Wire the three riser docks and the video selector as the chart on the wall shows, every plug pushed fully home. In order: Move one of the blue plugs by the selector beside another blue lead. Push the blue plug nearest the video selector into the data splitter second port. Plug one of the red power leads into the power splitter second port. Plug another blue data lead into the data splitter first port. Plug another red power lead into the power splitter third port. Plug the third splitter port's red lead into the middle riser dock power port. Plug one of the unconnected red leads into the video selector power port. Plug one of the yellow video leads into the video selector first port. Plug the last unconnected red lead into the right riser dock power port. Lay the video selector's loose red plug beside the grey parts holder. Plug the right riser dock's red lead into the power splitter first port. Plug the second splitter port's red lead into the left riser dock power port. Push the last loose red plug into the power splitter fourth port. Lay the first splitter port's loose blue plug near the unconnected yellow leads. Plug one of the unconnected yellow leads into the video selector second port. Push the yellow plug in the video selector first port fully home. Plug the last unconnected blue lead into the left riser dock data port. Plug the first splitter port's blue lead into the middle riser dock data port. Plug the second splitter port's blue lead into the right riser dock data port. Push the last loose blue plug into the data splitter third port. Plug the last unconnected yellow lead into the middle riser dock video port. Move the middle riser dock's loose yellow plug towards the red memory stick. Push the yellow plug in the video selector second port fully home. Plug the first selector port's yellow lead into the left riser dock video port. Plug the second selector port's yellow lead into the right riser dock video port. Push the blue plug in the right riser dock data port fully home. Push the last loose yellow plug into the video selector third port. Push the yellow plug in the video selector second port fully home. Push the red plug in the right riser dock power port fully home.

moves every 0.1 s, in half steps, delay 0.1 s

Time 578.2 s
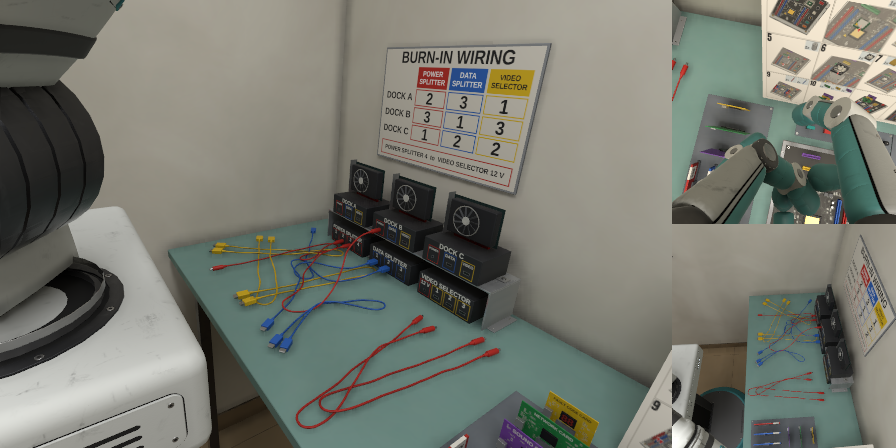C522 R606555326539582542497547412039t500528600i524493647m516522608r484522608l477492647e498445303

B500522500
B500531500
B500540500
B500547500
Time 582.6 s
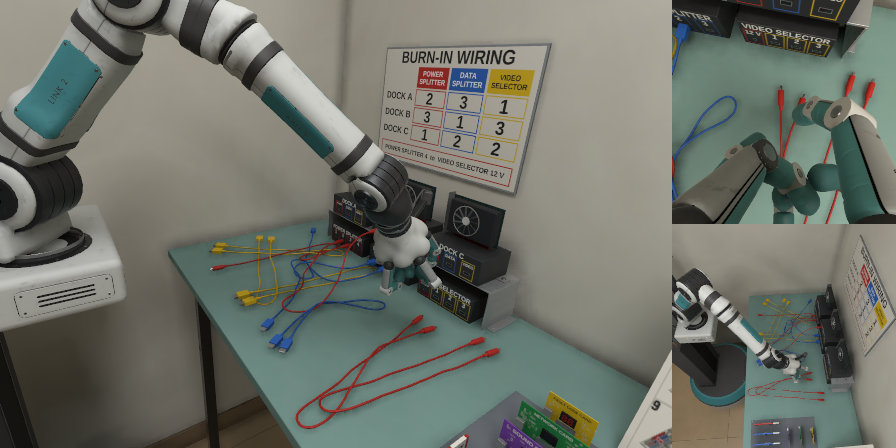C522 R542591417539582542497547412039t500528600i524493647m516522608r484522608l477492647e435481394

hold
R498498498
hold
hold
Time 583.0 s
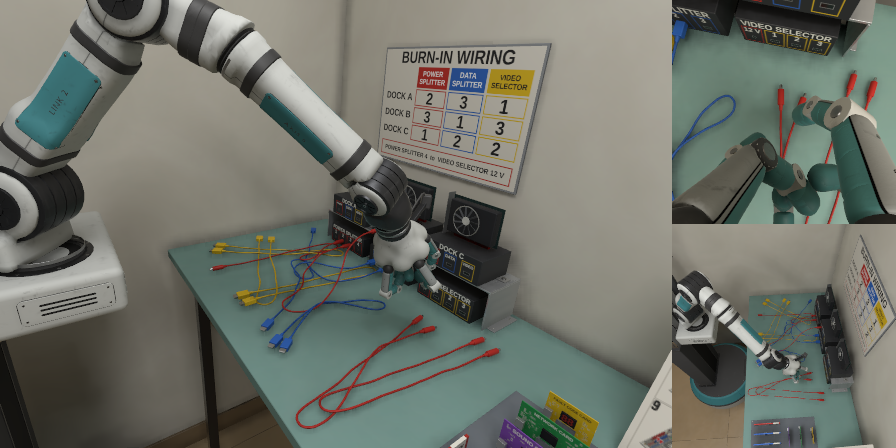C522 R542592417539582542497547412039t500528600i524493647m516522608r484522608l477492647e434482394

hold
R498524500
R498554502
R500582502
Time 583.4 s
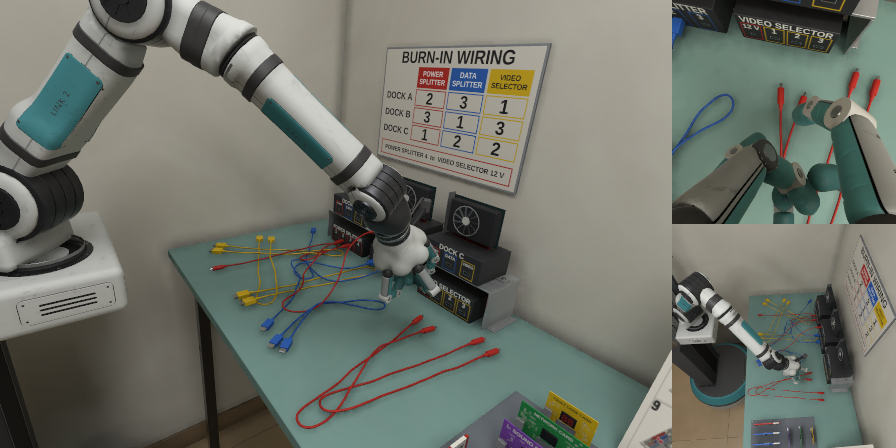C522 R542598417539582542497547412039t500528600i524493647m516522608r484522608l477492647e437485394

R500592500
R500574500
R498546500
R498520498498500498500
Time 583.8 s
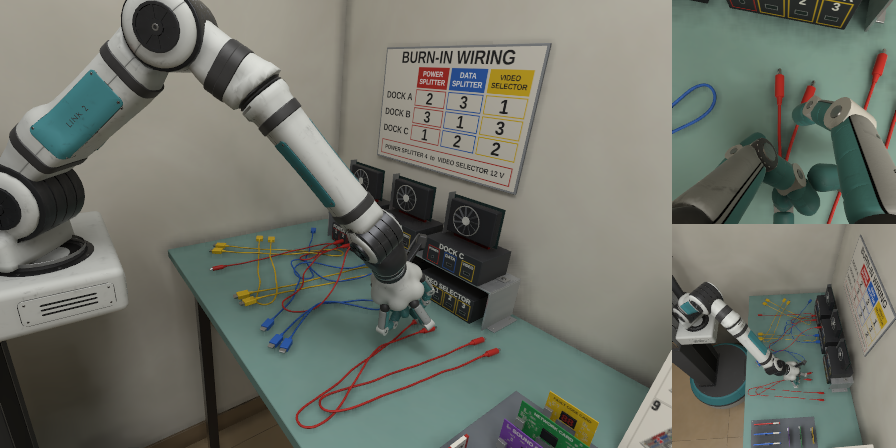C522 R543614417539582542497547412039t500528600i524493647m516522608r484522608l477492647e445492394

hold
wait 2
R498498500
Rt500491528i498500480l502500480
Rt500476543i501499464l499500464
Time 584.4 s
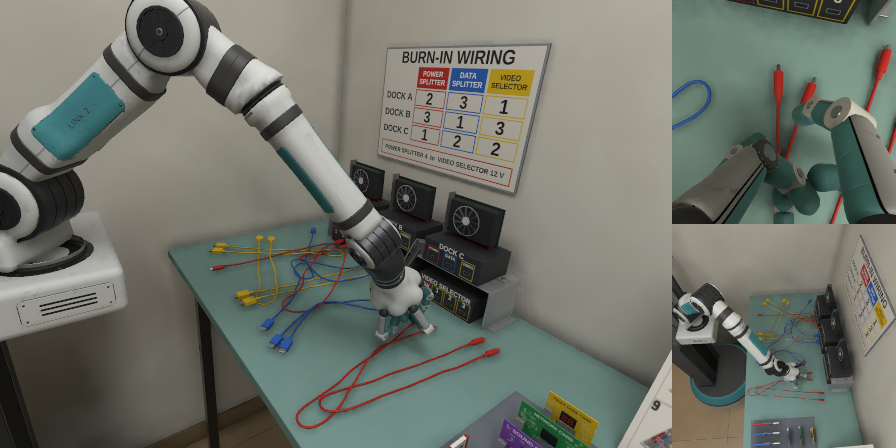C522 R543615417539582542497546411039t500528601i523493646m516522608r484522608l477493646e445492394

Rt500479535i501499468l499500468
Rt500484517i505498481l494498482
Ri504499494
Rt500494504i504499497l496499497
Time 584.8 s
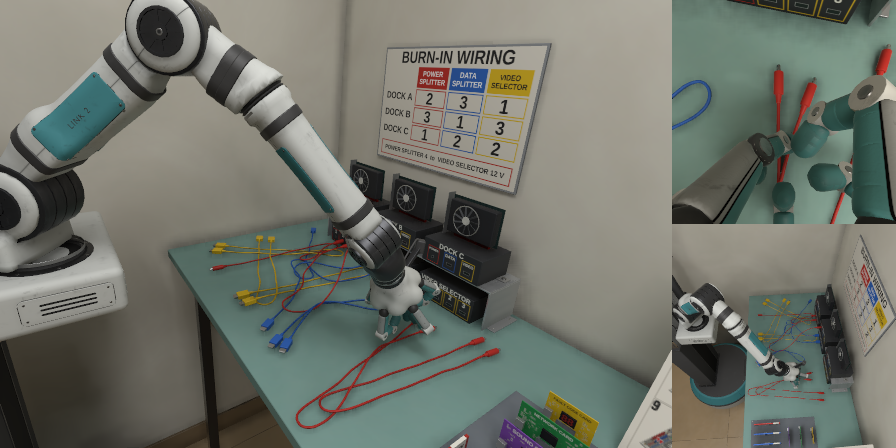C522 R543615417539582542497546411024t500505643i523493610m516522608r484522608l477493610e445492394

hold
hold
hold
Rt500489503i492502503
Rt500483505
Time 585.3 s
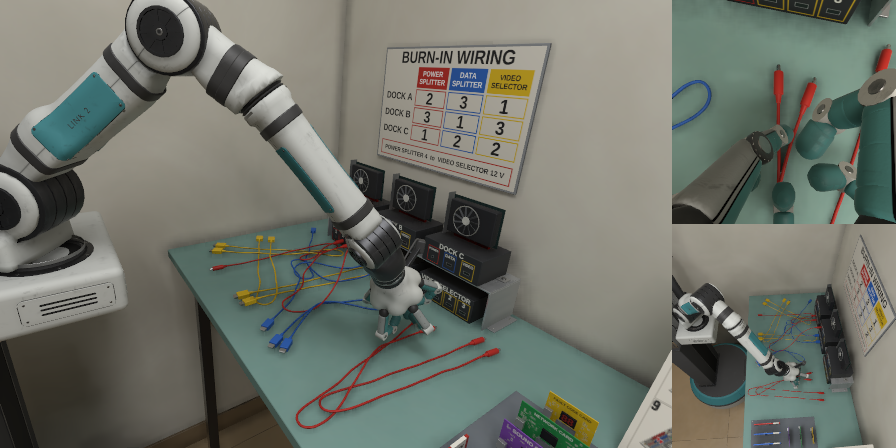C522 R543615417539582542497546411021t500500646i525492608m516522608r484522608l474492608e445492394

Rt500482504i492503502
Rt500482503i492503502
Rt500482502i492503502
Rt500482501i493502502
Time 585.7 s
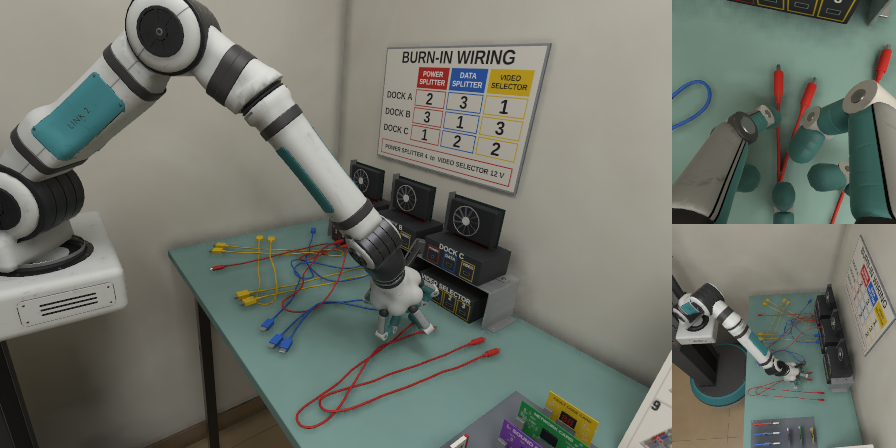C522 R543615417539582542497546411036t500477652i515495612m516522608r484522608l474492608e445492394

Rt500487499i496501504
Rt500495498i499500505
Rt500502497i501500506
Rt500506496i501500506
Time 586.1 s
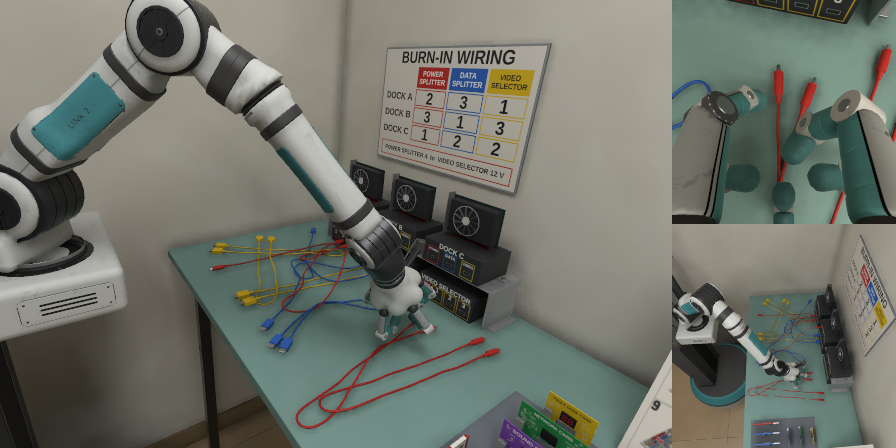C522 R543615417539582542497546411045t500462651i511496618m516522608r484522608l474492608e445492394

Rt500507496i502500506
Rt500506496i502499506
Rt500503498i502499506
Ri503499506
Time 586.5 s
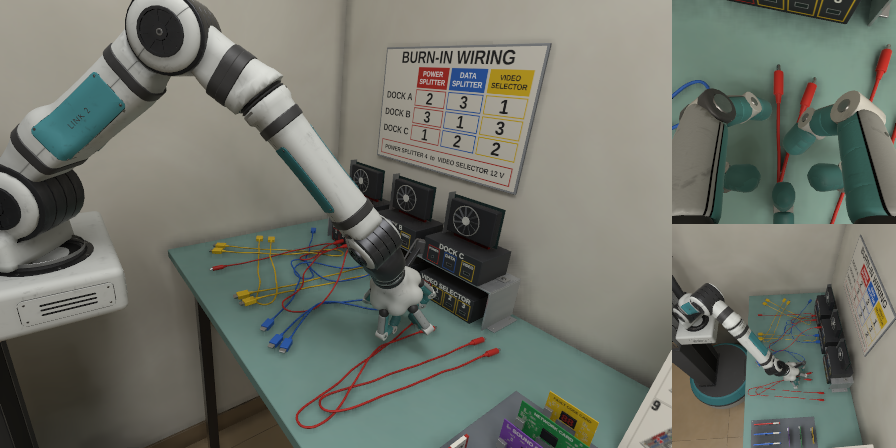C522 R543615417539582542497546411040t500471646i513496625m516522608r484522608l474492608e445492394

Ri503499506
Ri503499506
Rt500499501i504499506
Ri504499506
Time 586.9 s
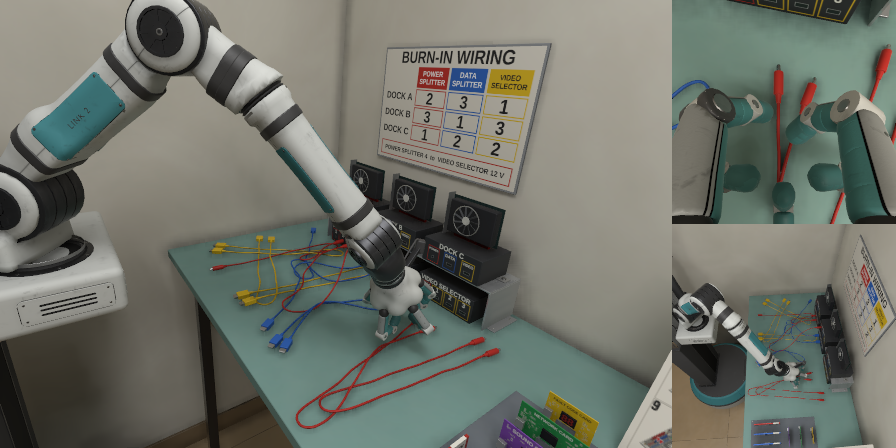C522 R543615417539582542497546411040t500471645i517495633m516522608r484522608l474492608e445492394

Ri504499506
Ri504498505
Ri505498505r505493503
Ri505498505
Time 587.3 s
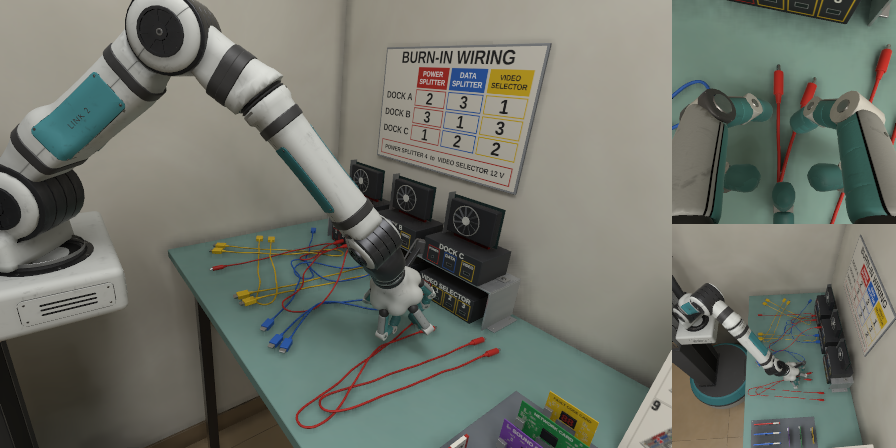C522 R543615417539582542497546411040t500470646i522493640m516522608r484522608l474492608e445492394

Ri505498505r505493503
Ri505499504r505493502
Rr505493502
Ri501500501r505493501
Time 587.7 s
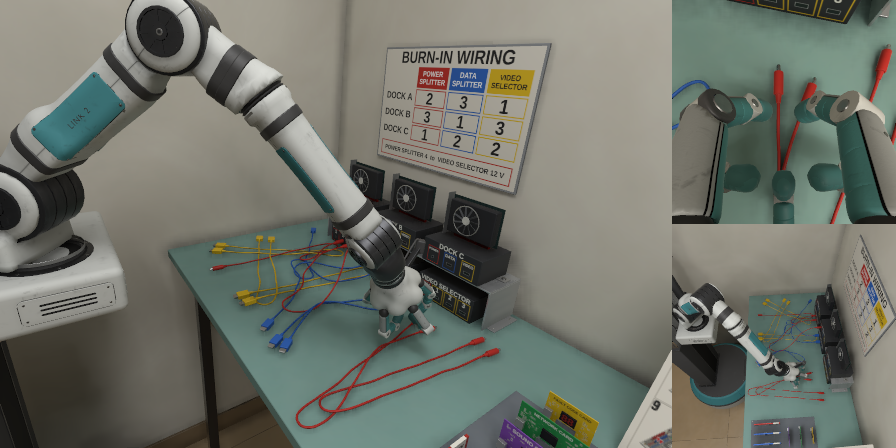C522 R543615417539582542497546411033t500470646i528491646m516522608r490513613l474492608e445492394

Rr506493501
Rr506493500
Rr506493500
Rr505492499
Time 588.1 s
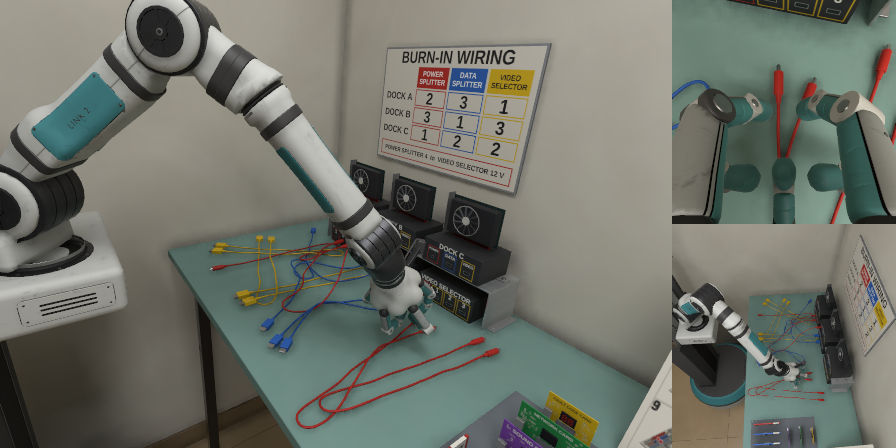C522 R543615417539582542497546411026t500470646i529491647m516522608r497504614l474492608e445492394

Rr505492497
Rr505492494
Rr506493492
Rr506493491
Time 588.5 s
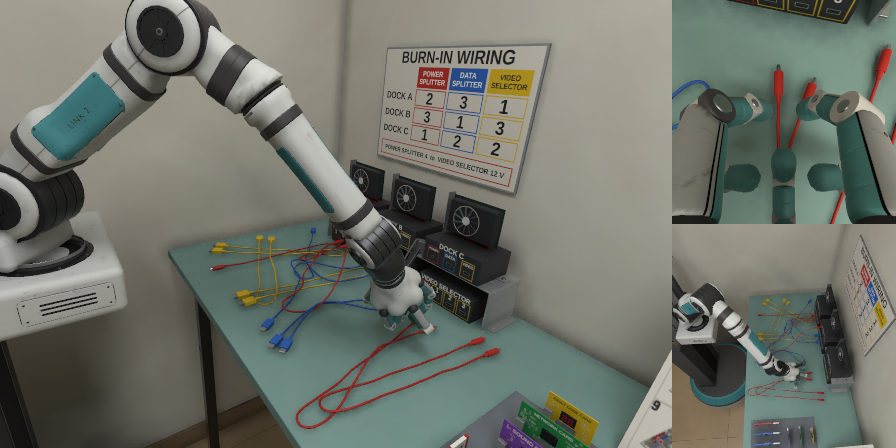C522 R543615417539582542497546411026t500470646i529491647m516522608r503495611l474492608e445492394

Rr505493491
Rr505493491
Rr504494490
Rr503495492
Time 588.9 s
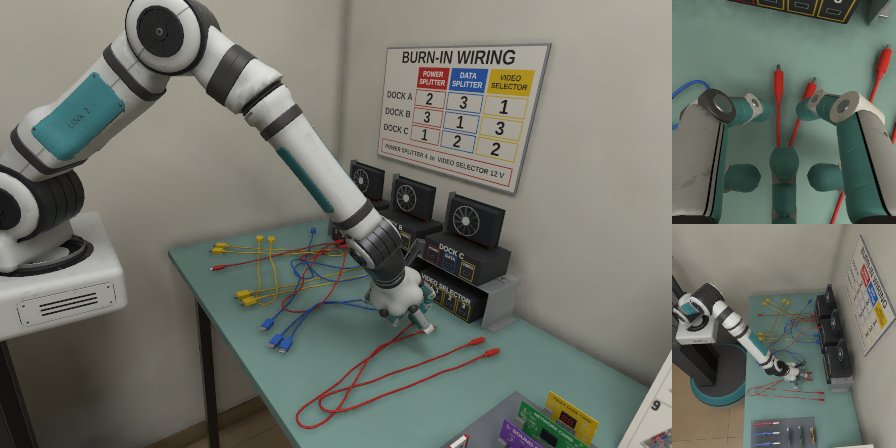C522 R543615417539582542497546411033t500470646i529491647m516522608r510487600l474492608e445492394

hold
hold
hold
hold
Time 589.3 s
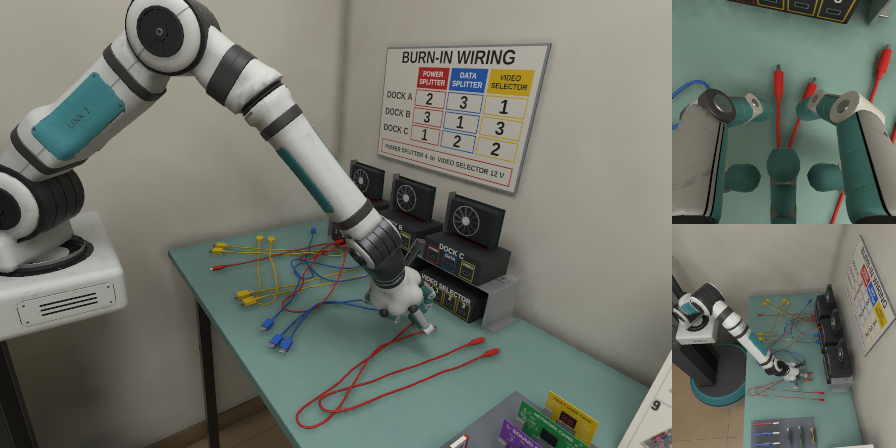C522 R543615417539582542497546411036t500470646i529491647m516522608r512483593l474492608e445492394

hold
R509512513t500501499
R518528529500502500500
R521536536t500501499
R519534533
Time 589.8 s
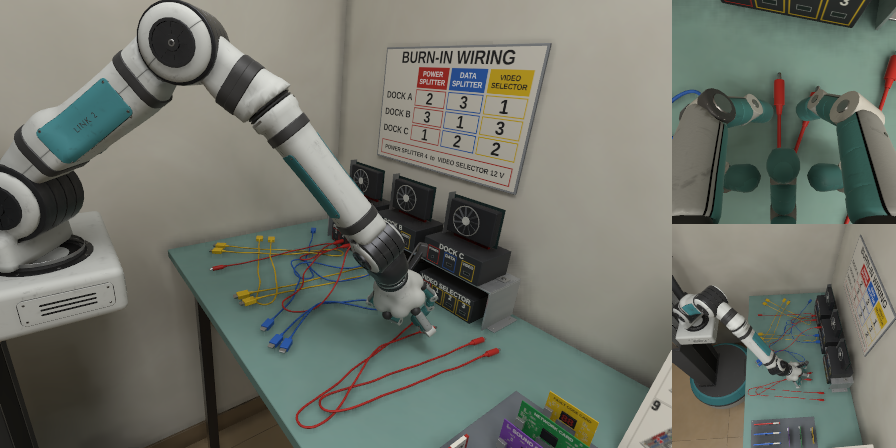C522 R546620422539582541497546411035t500471645i529491647m516522608r512483593l474492608e449497397

R511530517
R502526506
R498518500
R498510500
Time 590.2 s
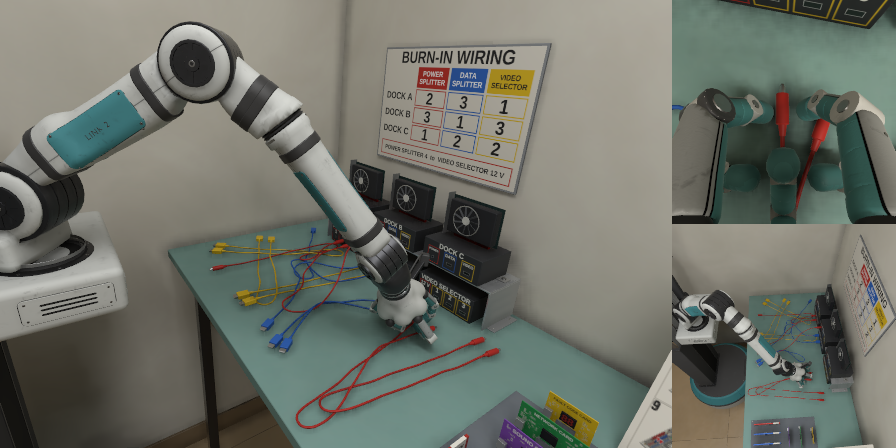C522 R548626425539582541497546411035t500472645i529491647m516522608r512483593l474492608e453501398

hold
hold
hold
Rt500507505i493502501
Rt500516498i486504495
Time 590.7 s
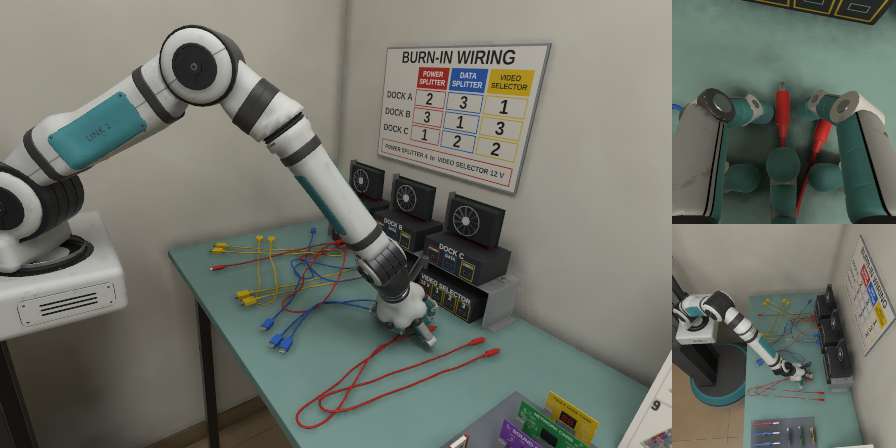C522 R548627425540582541497546411034t500473647i528491647m516522608r512483593l474492608e453502398

Rt500520494i484505493
Rt500527485i484505492
Rt500523486i485504491
R496504496i484499491
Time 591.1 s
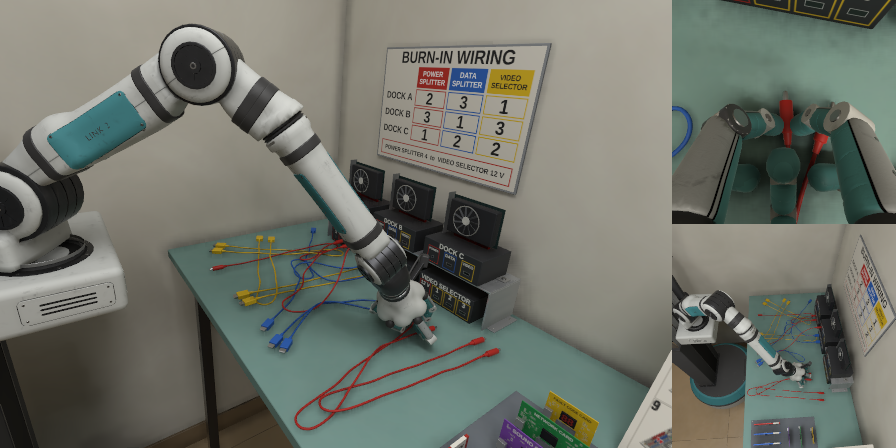C522 R548626425540582542497547412023t500490643i517501642m516522608r512483593l474492608e453501398

Rt500513492i484495492
Rt500511493i485493493
hold
Ri484494492
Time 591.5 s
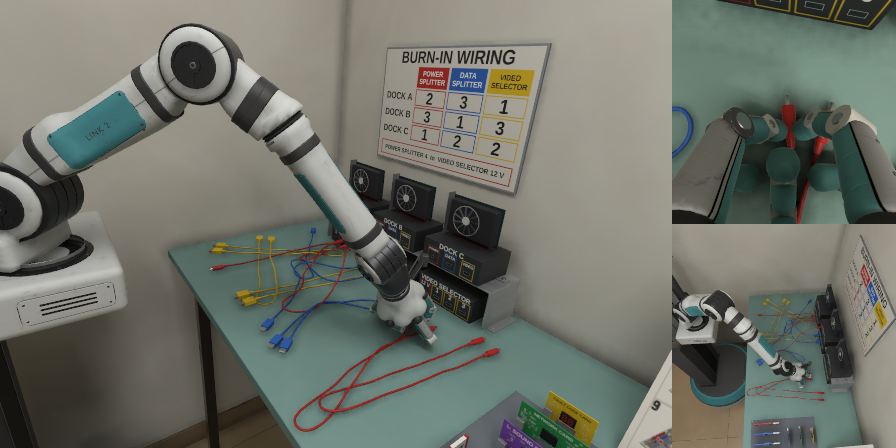C522 R548626425540582542497547412022t500491642i517502642m516522608r512483593l474492608e453501398

hold
Rt500511493
R496504496
R496496496
R496484496
R498466498
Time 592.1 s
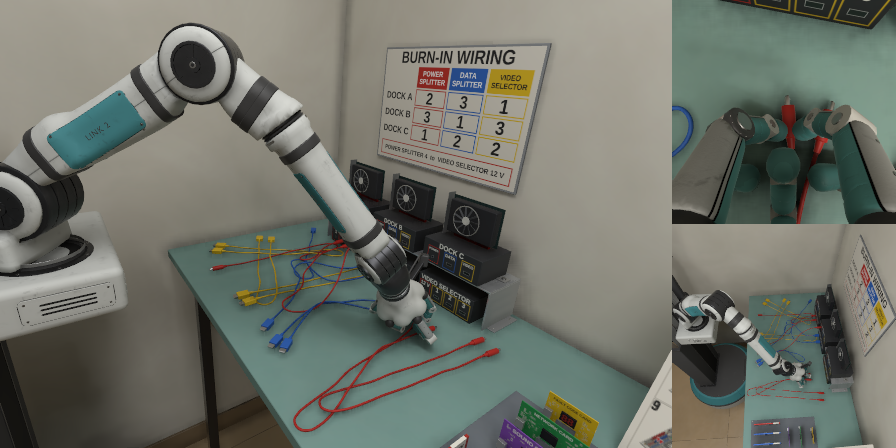C522 R548625425540582541497546411021t500493642i517503642m516522608r512483593l474492608e452500398

R498454500
R498466500
hold
hold
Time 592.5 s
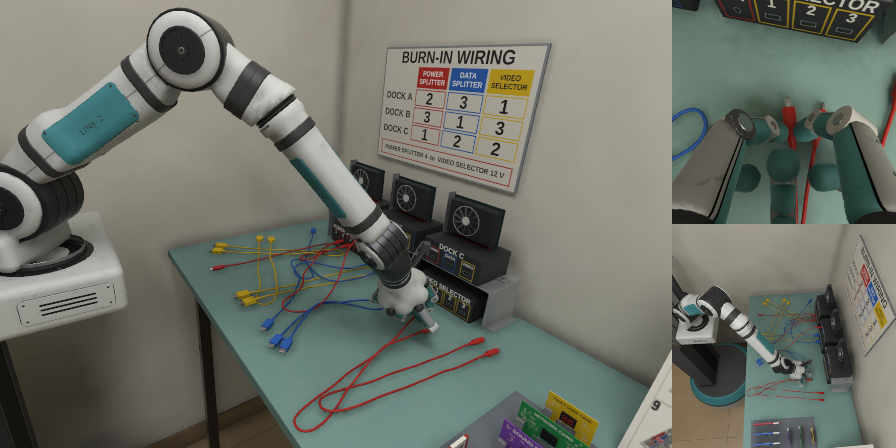C522 R548619425540582541497546411021t500493642i517503641m516522608r512483593l474492608e449497398

hold
hold
R491494509502510504500
R481490520507520509500
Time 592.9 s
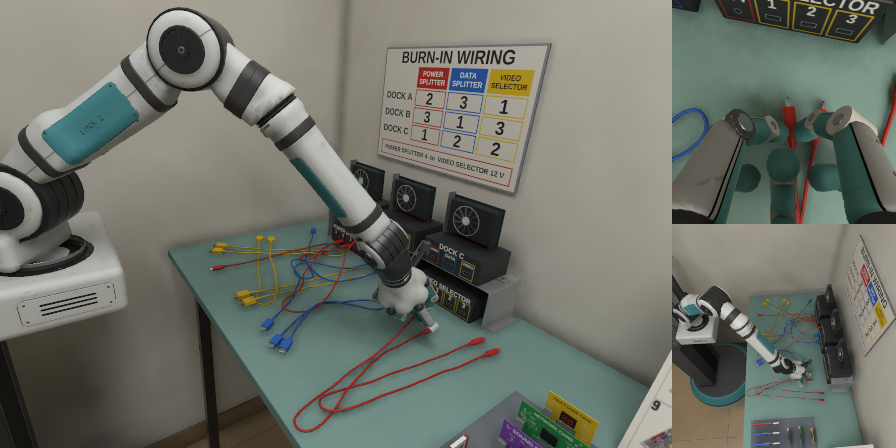C522 R548619425540582541495546412021t500493642i517503641m516522608r512483593l474492608e449496398

R471484536511526517500
R464480551514528521500
R473488566516526521500
R492502573514522519500
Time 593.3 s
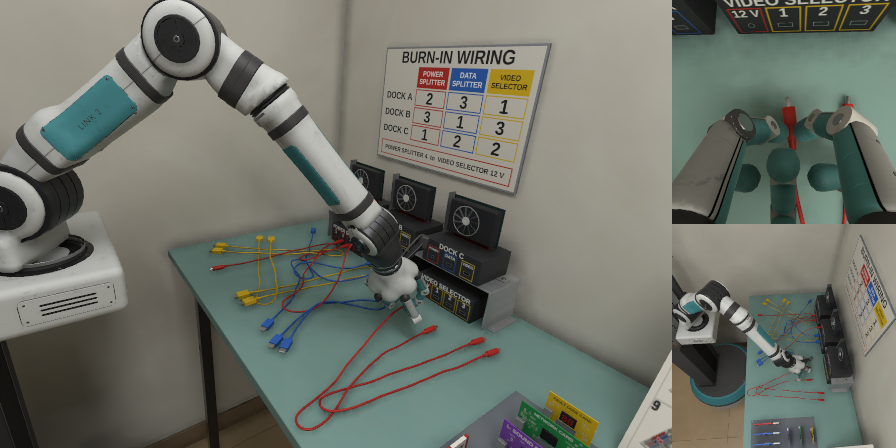C522 R542616434537584541472552419021t500493642i517503641m516522608r512483593l474492608e445493403

R519518563509514511500
R538528547504506504500
R536526529
R528516518502502500500
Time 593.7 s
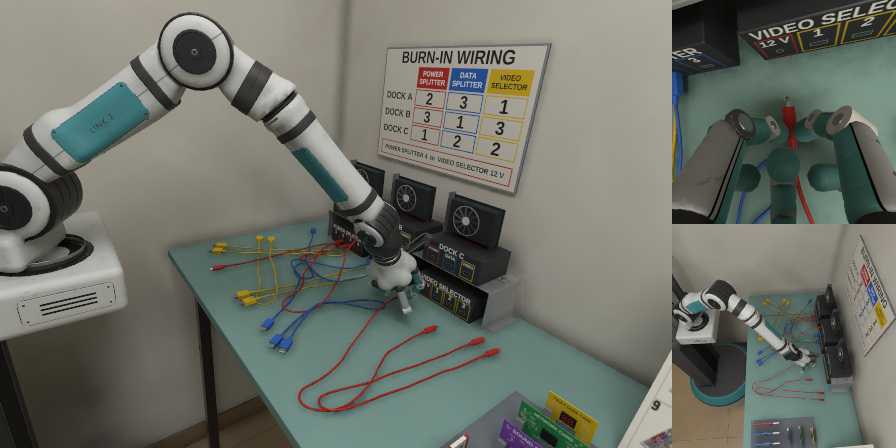C522 R547620447534584542461554425021t500493642i517503641m516522608r512483593l474492608e451500408

R513506509
hold
R498498500500500498500
R498498498
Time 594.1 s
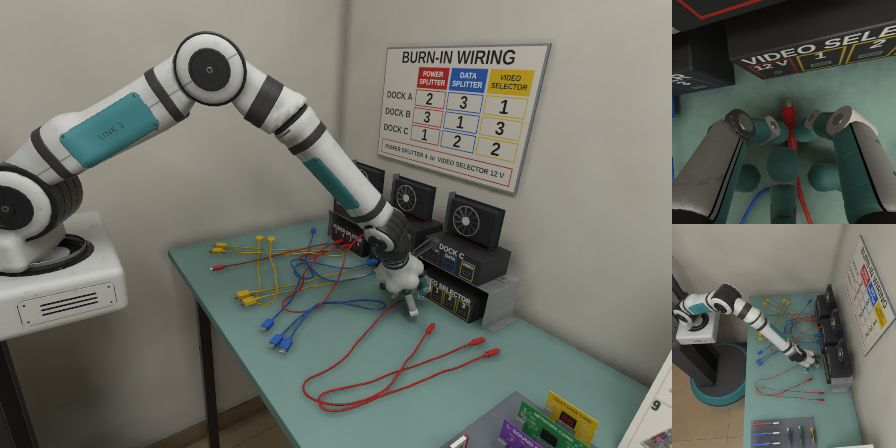C522 R550622449535584543461554426021t500493642i517503641m516522608r512483593l474492608e452502409

hold
hold
hold
R507496513500502500500
R516496527
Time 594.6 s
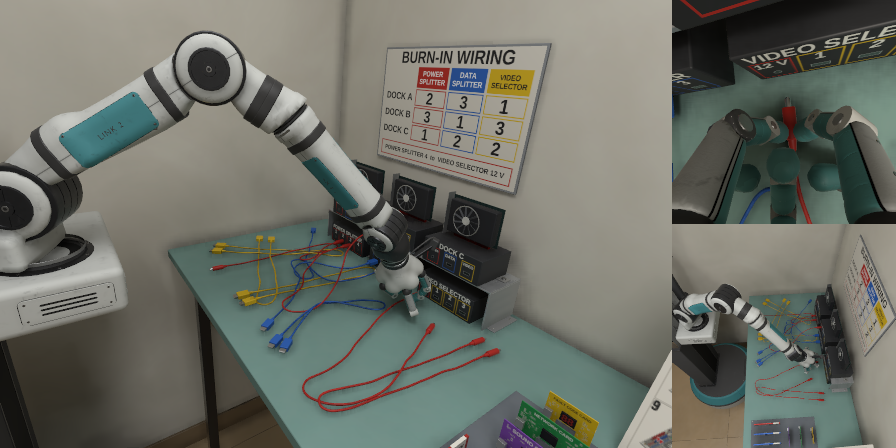C522 R550622449535584542461554426021t500493642i517504641m516522608r512483593l474492608e453503410

R516498523498502500500
R509500509
R506496506
R506496504
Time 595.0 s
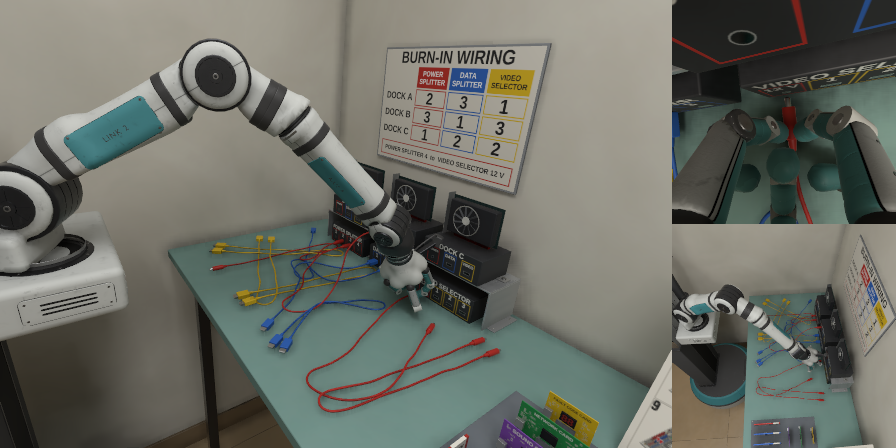C522 R553622453535584541459553426021t500493642i517504641m516522608r512483593l474492608e454505411

R504498504
R504498504
R504498502502500498500
R504498502504500496500
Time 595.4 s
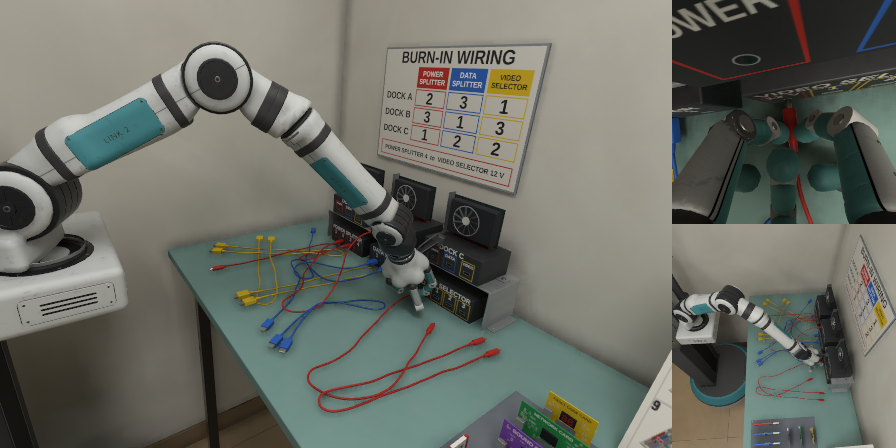C522 R554622454535584541460554426020t500495641i517505641m516522608r512483593l474492608e454506412

hold
R502498500
hold
hold
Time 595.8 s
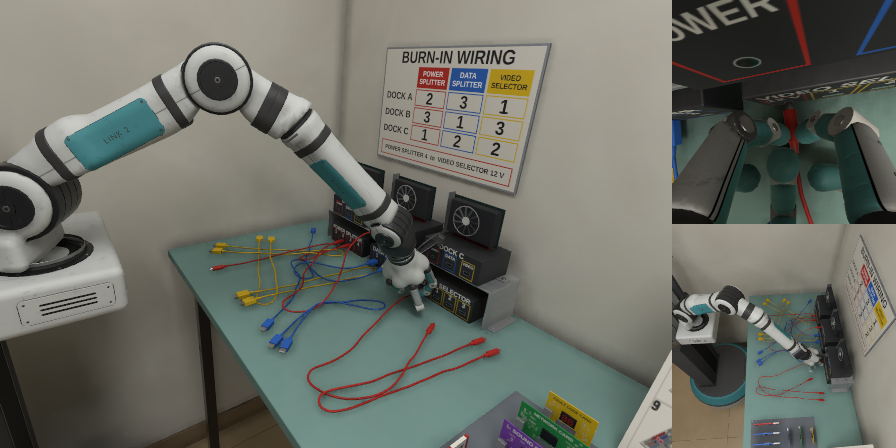C522 R554622454536583542460555427019t500495641i517505641m516522608r512483593l474492608e454506412

R502498504502502496500
R502498506505502492500
R502498506507502489500
R504498504507504489500
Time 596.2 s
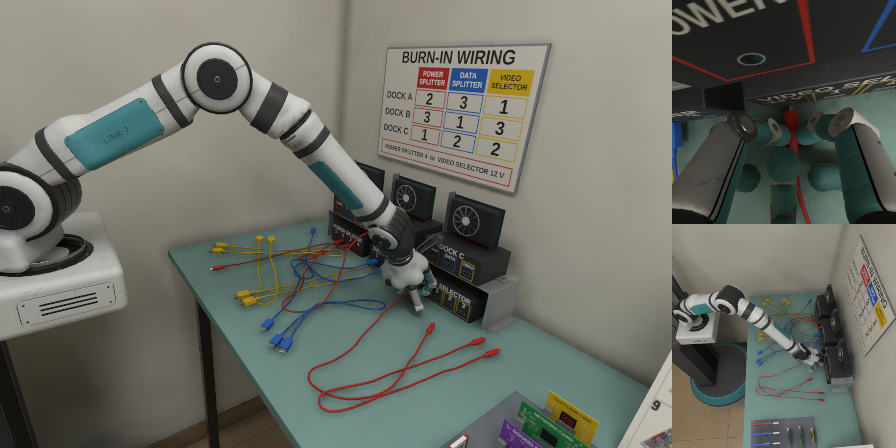C522 R554622455540581544462558428019t500496640i517507640m516522608r512483593l474492608e454505412

R504498504507504489500
R506496506507502489500
R508496505507502489500
R506496504505502492500
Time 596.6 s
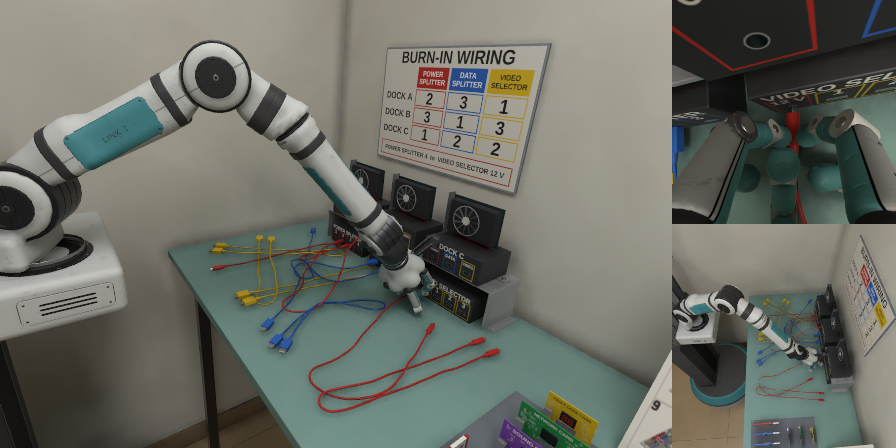C522 R555622456546575547464564432018t500497639i516509639m516522608r512483593l474492608e454505412

R504496498504502494500
R500496494i485486496
hold
Ri485488495
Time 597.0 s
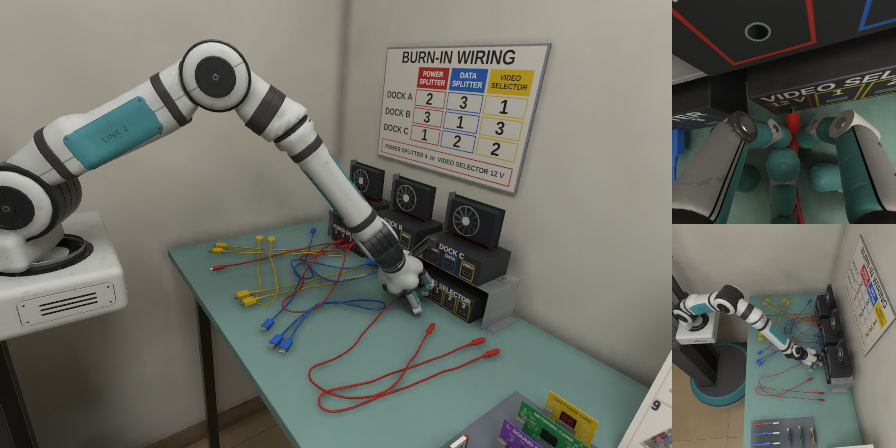C522 R555623455549573548466567434019t500496640i516508640m516522608r512483593l474492608e454504411

R502496498t500507495
hold
Rt500490507i502496499
Rt500482506i506495500
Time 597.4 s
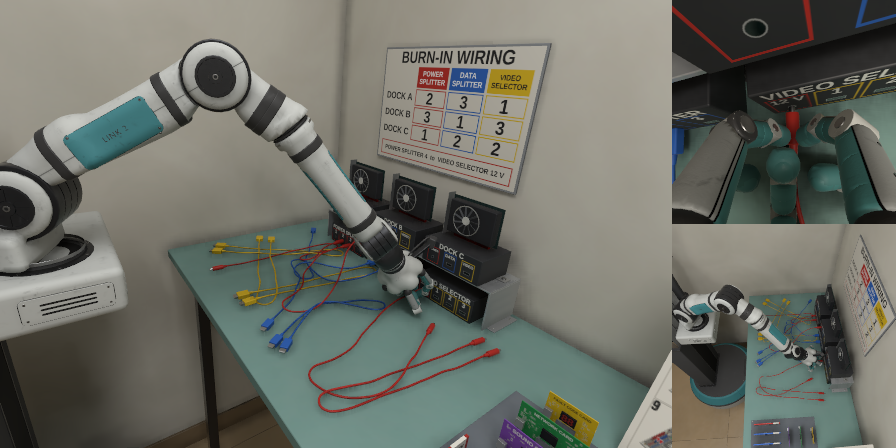C522 R555623455549573548466567434019t500496640i516508640m516522608r512483593l474492608e454505411

Rt500486502i505490500
Rt500486501i505490500
Rt500493501i509491503
Rt500500501i514492506
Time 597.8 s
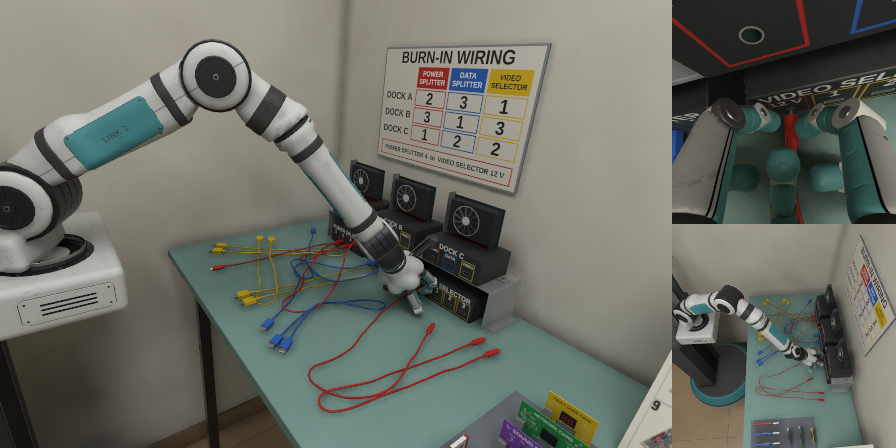C522 R555622455549573548466567434031t500477645i522497639m516522608r512483593l474492608e454505411

Rt500506499i510495505
Rt500508498i506497503
Rt500503500i501498502
Rt500499501i502497503
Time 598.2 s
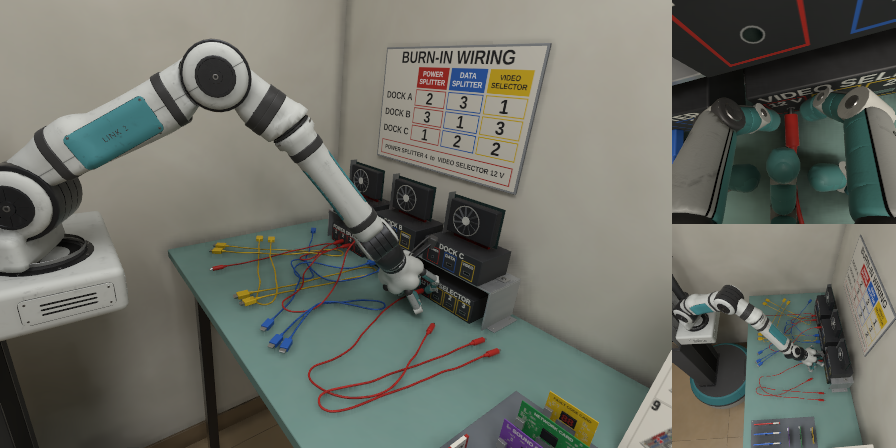C522 R555622455549573548466567434028t500483644i532492645m516522608r512483593l474492608e454504411

Ri502496503
Ri503494503
Ri505493503
R498498500i507493502
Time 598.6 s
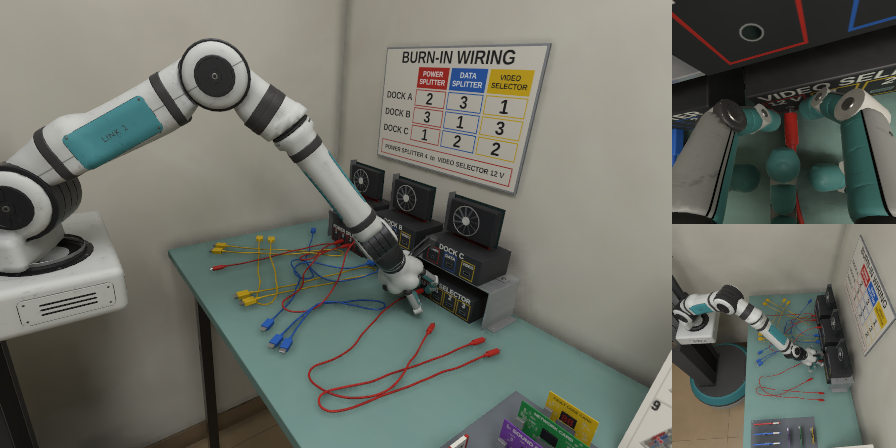C522 R555622455549573548466567434029t500481645i532491647m516522608r512483593l474492608e453504411

R492488497500502502500i508492502
R485478491498504504500i509493501
R483472487497512510500i507496499
R483474487495520516500i501502498
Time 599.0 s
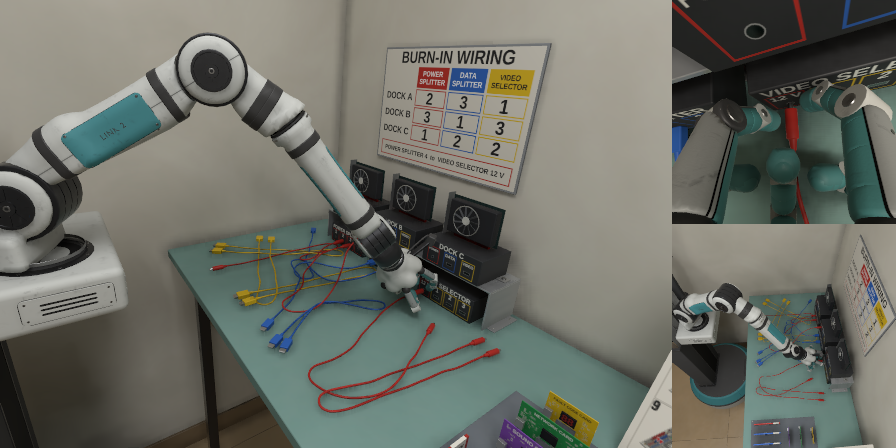C522 R553620454549574546462565435029t500481645i539484648m516522608r512483593l474492608e451500411

R487476489495522518500i495505499
R491478491495522516500i494504500
R493480491495522516500i495503500
R493480491497524518500
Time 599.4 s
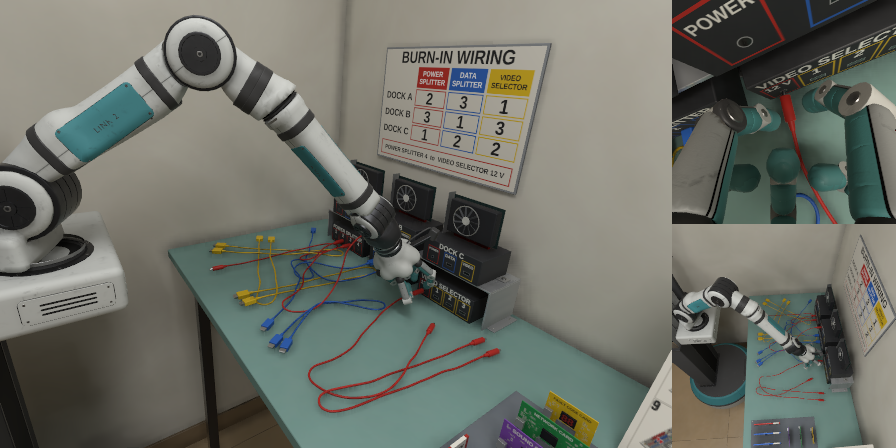C522 R551615451546582535444557440029t500481645i535488647m516522608r512483593l474492608e447496412

R493484491499522518500
R495486492499518514500
R496490494499512508500
hold
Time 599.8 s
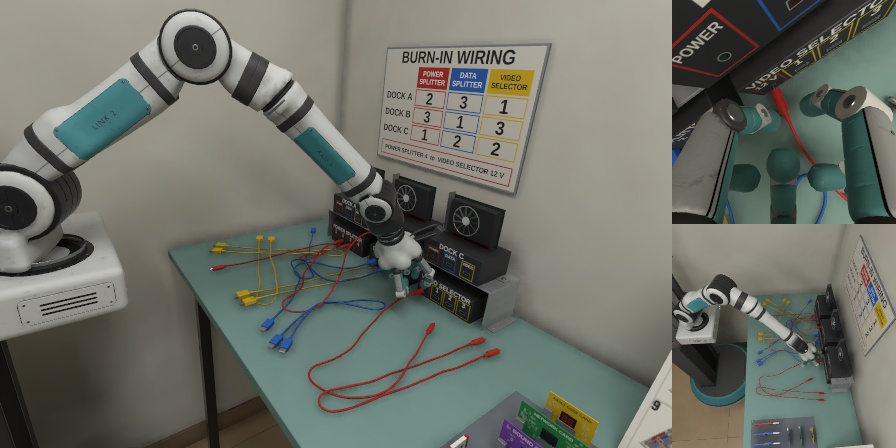C522 R550612449541587528429549449029t500481645i534489647m516522608r512483593l474492608e446495413

R498498498500502502500
hold
hold
Rt500508502i494502488r493510508
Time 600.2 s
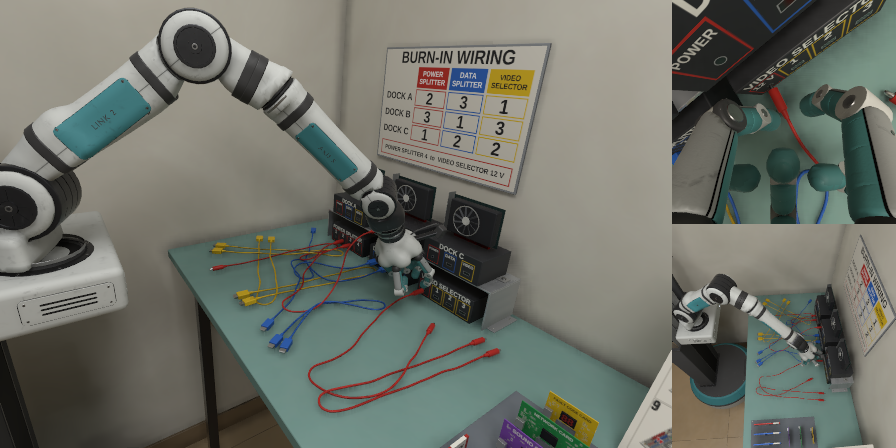C522 R549612449540588527428548450029t500481645i534489647m516522608r512483593l474492608e446495413

Rt500517502i489503463r479529515
Rt500516501i493502468r475534514
Rt500509499i501500480r480528511
Rt500505498r491513502
